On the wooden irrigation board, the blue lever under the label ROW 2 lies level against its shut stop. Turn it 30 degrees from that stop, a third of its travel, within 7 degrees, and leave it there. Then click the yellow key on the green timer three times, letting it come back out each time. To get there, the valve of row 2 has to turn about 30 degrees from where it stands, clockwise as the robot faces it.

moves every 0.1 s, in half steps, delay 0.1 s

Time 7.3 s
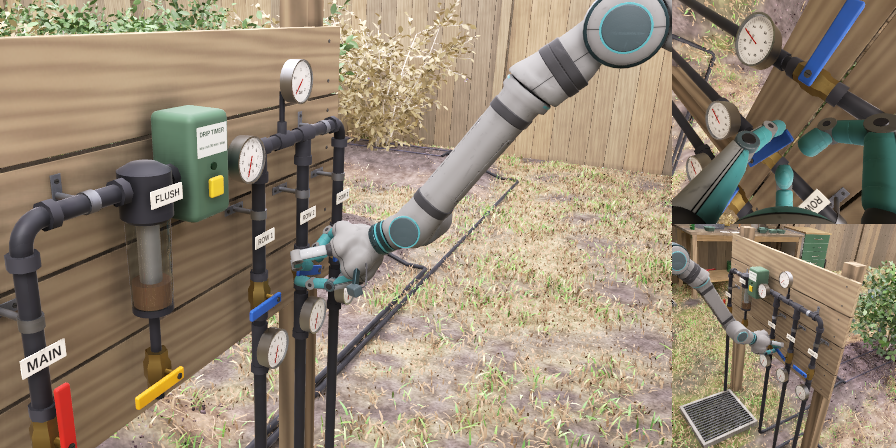C519 R487627539422554533450416521022t500495681i525515632m475514632e598506478

Rt500522486
R498490501t500522486
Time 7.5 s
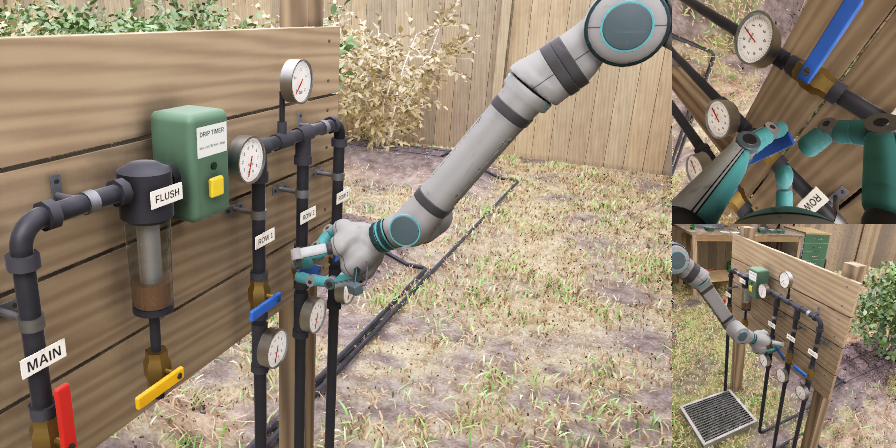C519 R487627539422554533450416521020t500498679i525515632m475514632e599506478

Rt500521486
Rt500520487
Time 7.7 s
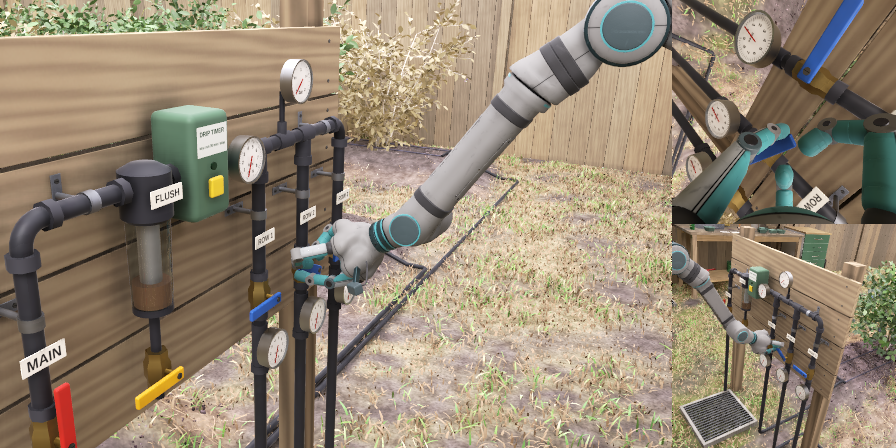C519 R487626539422554533450416521019t500500678i525515632m475514632e599506478

hold
hold
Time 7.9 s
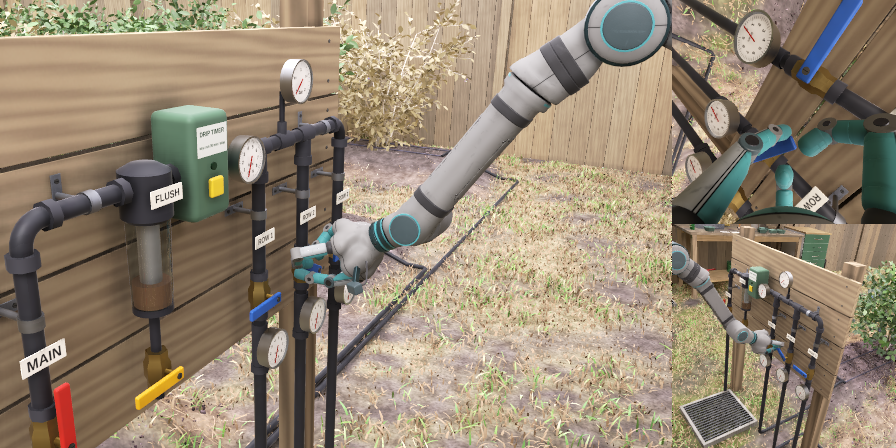C519 R487626539422554533451416521020t500503677i525515632m475514632e599506478

Rt500516489
Rt500515490
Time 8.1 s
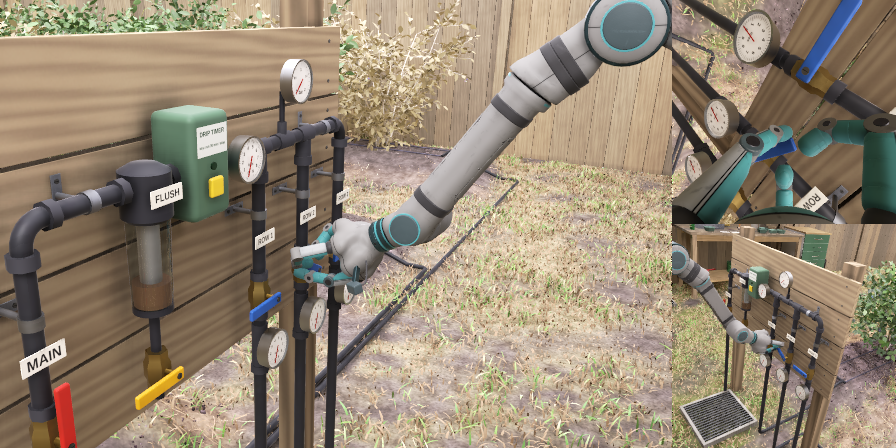C519 R487626539422554533451416521021t500503677i525515632m475514632e599506478

Rt500514491
Rt500513491
R501492502t500513491
Rt500512492
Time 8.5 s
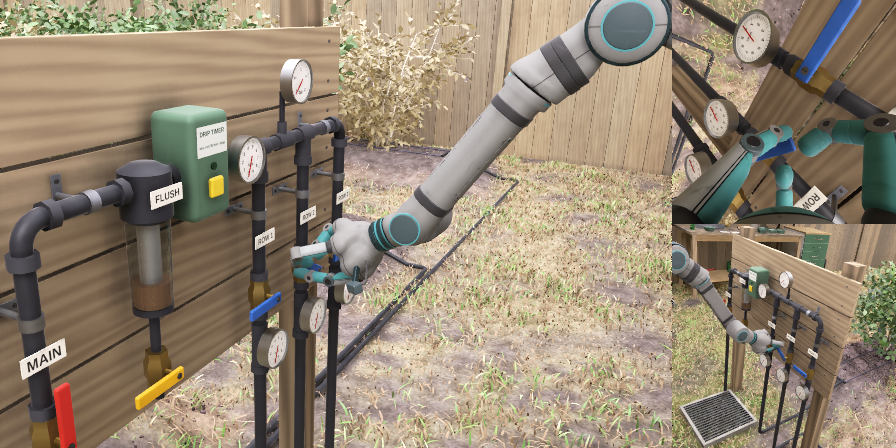C519 R487626539422554533451416521021t500503678i525515632m475514632e599506478

R501492502
R501492502t500512492
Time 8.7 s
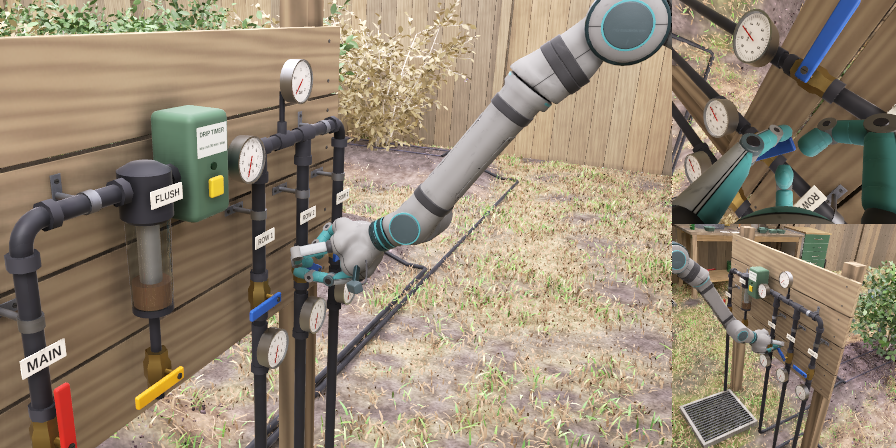C519 R487625539422554533451416521020t500502678i525515632m475514632e599505478

Rt500512492
Rt500512492
Rt500512492
